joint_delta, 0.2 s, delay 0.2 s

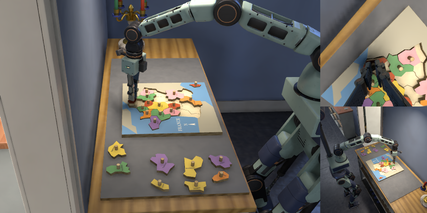R joints 17 66 -5 51 4 61 10, 676 -225 871, 4 -3 -100, -50 -86 0, 10. Torso joints 386. Base. Camera 681 1034 1650, -8 -83 -55, -100 8 3

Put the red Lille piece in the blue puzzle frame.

R500512500503501485501490
